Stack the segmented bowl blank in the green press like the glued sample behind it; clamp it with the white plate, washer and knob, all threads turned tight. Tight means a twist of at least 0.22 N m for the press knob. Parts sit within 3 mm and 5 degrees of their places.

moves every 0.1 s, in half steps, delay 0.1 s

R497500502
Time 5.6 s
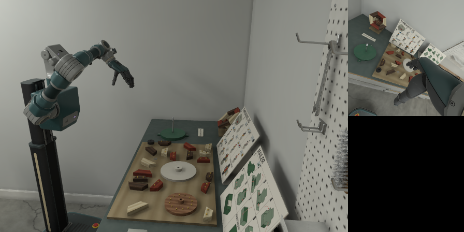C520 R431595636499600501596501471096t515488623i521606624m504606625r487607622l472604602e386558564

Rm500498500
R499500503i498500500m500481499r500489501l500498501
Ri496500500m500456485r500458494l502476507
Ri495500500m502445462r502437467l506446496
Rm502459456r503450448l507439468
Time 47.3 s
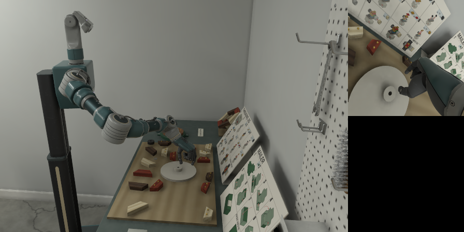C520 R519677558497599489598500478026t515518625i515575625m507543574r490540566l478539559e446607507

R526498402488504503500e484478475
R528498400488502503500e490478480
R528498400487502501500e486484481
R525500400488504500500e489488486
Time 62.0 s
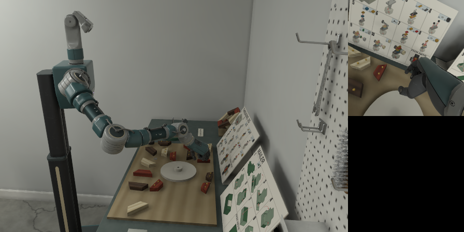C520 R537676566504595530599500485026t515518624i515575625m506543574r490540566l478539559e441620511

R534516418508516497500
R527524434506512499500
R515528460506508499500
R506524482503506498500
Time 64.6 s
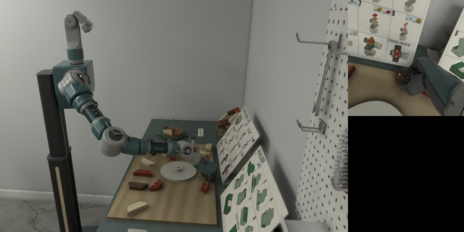C520 R545689549511593536596500471014t515527624i515568625m506543573r490541565l478539559e440624512

Rt501516496i502484496m500500497r500500497
R497498499m500500497l500500498
Rm500500497r500500497l500500498
Rm500500497l500500498
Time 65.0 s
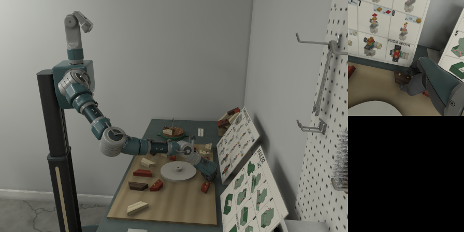C520 R545689548511593536596500471013t515528624i516567625m506543569r490540561l479540555e439624512

hold
Rm500500497r500501497l500501498
R498492504
R498480504
R499464503m500501498r499501499l500501498
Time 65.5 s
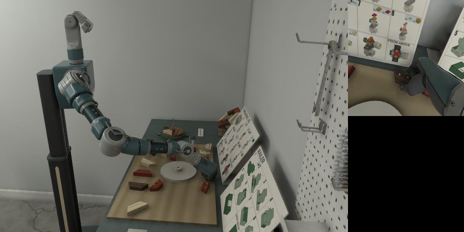C520 R545689549510593536596500471013t515528624i516567625m506543565r490541557l478541552e439623512

R498452501e502478485
R497452502e505478485
R497460502m500501500r500501499e503484489
R497472502
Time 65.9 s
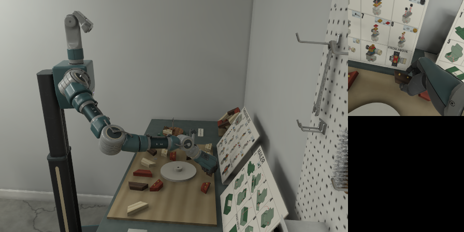C520 R545680548511593536596500471013t515528624i516567625m506544563r490542556l478542551e439620509

hold
hold
hold
hold
B500501500
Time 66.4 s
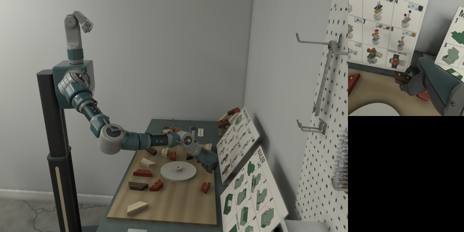C520 R545677548511593536596500471014t515528624i516567625m506545563r490543556l478542550e439618508

B502508500
B505522501
B509537502
B511549503
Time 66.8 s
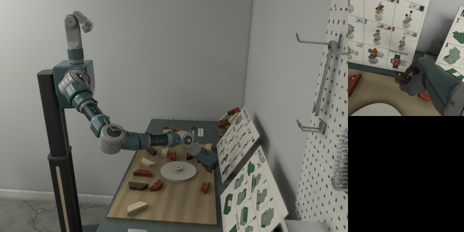C520 R545677551511593536596500471014t515528624i516567625m506545563r490543556l478542550e440619512

B513555503
B513555503
B512550502
B509540501
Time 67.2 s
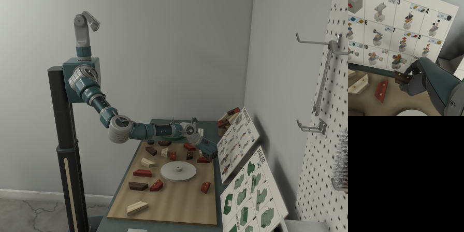C520 R548677578510593536596500472014t515528624i516567625m506545563r490543556l478542550e444619536

B506526501
B502510501
hold
hold
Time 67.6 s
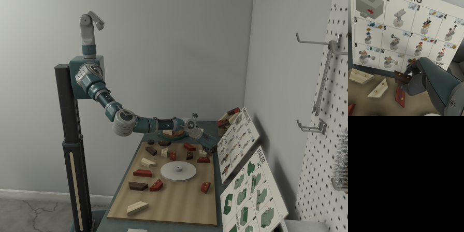C520 R550677592510593536596500473014t515528624i516567625m506545563r490543556l478542550e445618549

hold
hold
hold
hold
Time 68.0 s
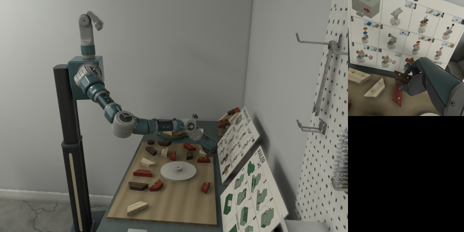C520 R550677589510593536596500472014t515528624i516567625m506545563r490543556l478542550e445619548

hold
hold
hold
R492496514
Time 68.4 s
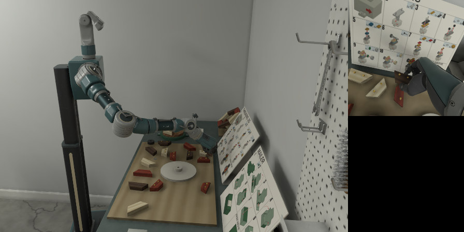C520 R550677590510593536596500473014t515528624i516567625m506545563r490543556l478542550e445619548

R487494532500498500500
R478492551
R471494567500496500500
R466494582t503516495
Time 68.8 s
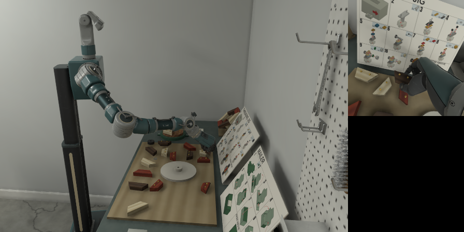C520 R547676596510593536596500473014t515528624i516567625m506545563r490543556l478542550e445620549

R463494591500496500500
R460496598500494500500
R460496598500494500500e511518529
R460496595500494500500t501515496e513516532
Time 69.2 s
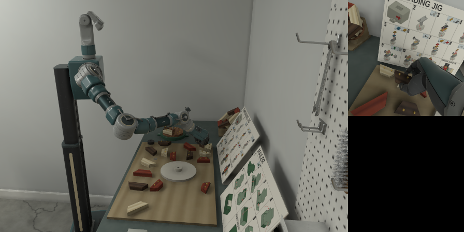C520 R540675615509593537597500477013t516528624i516567626m506545563r490543556l478542550e445624554

R460494595500492500500e512518538
R461496597500492500500e512522542
R461496597499494498500e512522546
R460496598499494498500e513520551
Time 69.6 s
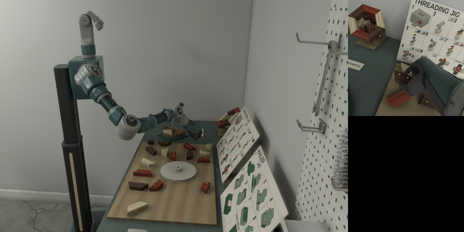C520 R532675636507593537598500482014t516528624i516567626m506545563r490543556l478542550e448629562

R459496596500494500500e512518554
R459496596500494500500e513518558
R461496597500496500500e512518561
R462496594500496500500e511516564
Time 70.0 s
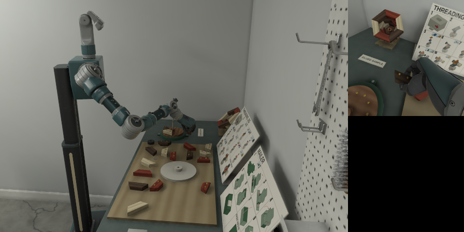C520 R524674657506593537599500486014t516528624i516567626m506545563r490543556l478542550e451633573

R463498589500496500500e507514561
R466502575e503512554
R469506559500498500500e499512543
R473512540t500515496i502484495e495510529
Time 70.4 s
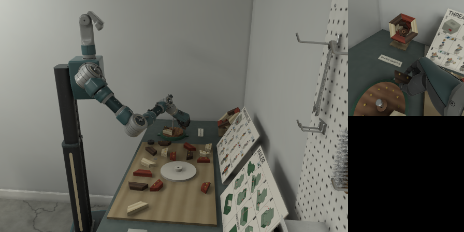C520 R517674676505593537599500489014t516528624i516567626m506545563r490543556l478542550e452636587

R478514525e494508518
R487510513
hold
hold
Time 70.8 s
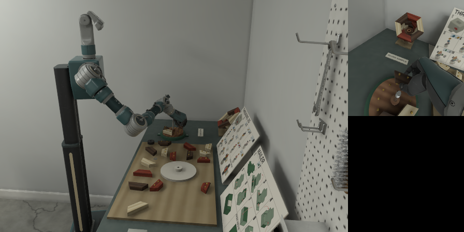C520 R513677682504593537599500489014t516527624i516567625m506545563r490543556l478542550e451638591

hold
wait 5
R494504501500498500500
R489510502502498499500
R490514499
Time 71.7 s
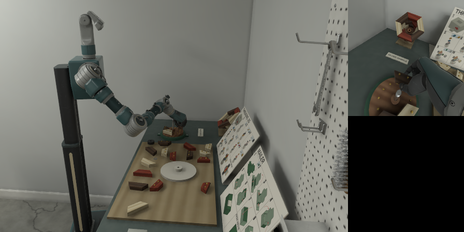C520 R512677682504593537599500490014t516527624i516567625m506545563r490543556l478542550e451638591

R493514500
R496514500
R497512502
R497510502
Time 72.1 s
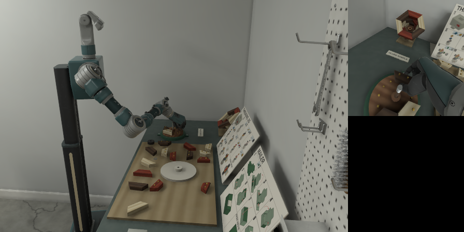C520 R511681682504592538599499490014t516527624i516567625m506545563r490543556l478542550e449640590

R497508502
R498506501
R498506501
R498508501
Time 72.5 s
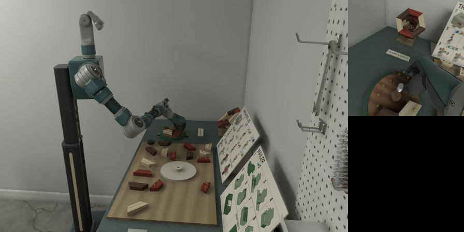C520 R511682682504592538599500490014t516527624i516567625m506545563r490543556l478542550e449640591

R497508502
R497506502
R497504502
R498502501
